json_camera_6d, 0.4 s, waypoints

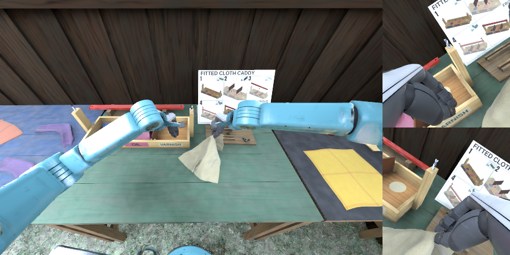R 103 26 580, -21 69 69, 0 -71 71, 0, tips 16 38 125, 23 49 125, 4 50 124. L -67 27 580, 20 69 70, 0 71 -70, 0, tips 13 -40 123, 21 -49 125, 4 -52 125. Base. Head 8 45. Camera 1375, 0 -70 -71
{"right": {"position": [0.103, 0.026, 0.580], "rotation": [-0.978, -0.145, -0.148, -0.002, -0.708, 0.706], "gripper": 0.000, "thumb": [0.016, 0.038, 0.125], "index": [0.023, 0.049, 0.125], "middle": [0.004, 0.050, 0.124]}, "left": {"position": [-0.067, 0.027, 0.580], "rotation": [0.979, -0.147, -0.143, 0.004, 0.711, -0.703], "gripper": 0.000, "thumb": [0.013, -0.040, 0.123], "index": [0.021, -0.049, 0.125], "middle": [0.004, -0.052, 0.125]}, "base": [0.000, 0.000, 0.000], "head": [0.137, 0.789]}

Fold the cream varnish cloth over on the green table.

{"right": {"position": [0.103, 0.026, 0.580], "rotation": [-0.978, -0.145, -0.148, -0.002, -0.708, 0.706], "gripper": 0.000, "thumb": [0.016, 0.053, 0.119], "index": [0.020, 0.039, 0.120], "middle": [0.004, 0.048, 0.123]}, "left": {"position": [-0.067, 0.027, 0.580], "rotation": [0.979, -0.147, -0.143, 0.004, 0.711, -0.703], "gripper": 0.000, "thumb": [0.015, -0.041, 0.123], "index": [0.021, -0.049, 0.125], "middle": [0.004, -0.051, 0.124]}, "base": [0.000, 0.000, 0.000], "head": [0.135, 0.789]}
